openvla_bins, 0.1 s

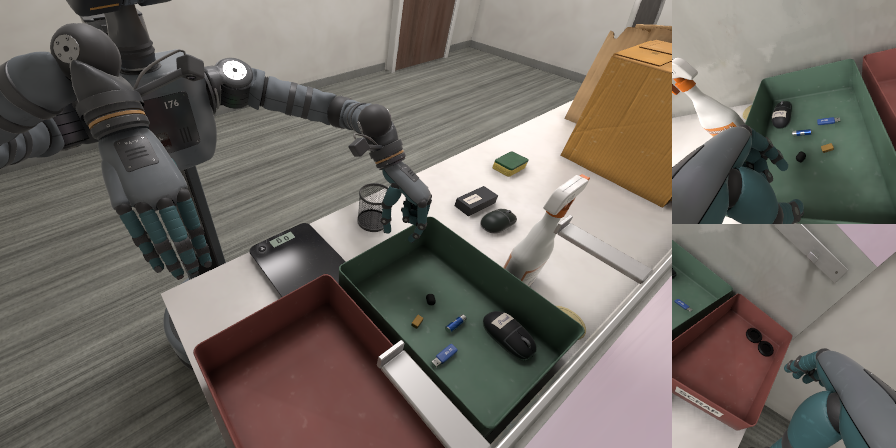R -200 12 459, -1 73 68, 59 56 -59, 96, tips 15 -12 123, 21 106 124, 4 106 125, -13 107 122, -28 104 102. L 129 16 702, -14 87 47, -87 -33 36, 22, tips 15 -21 125, 15 -72 125, 6 -44 74, -10 -40 66, -21 -39 60. Camera 634, 1 -73 -68

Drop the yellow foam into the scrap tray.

127 130 127 128 128 128 255 128 128 128 128 128 128 128 128 128 128 128 128 128 128 128 134 144 125 125 124 127 58 128 128 128 128 128 128 128 128 128 128 128 128 128 128 128
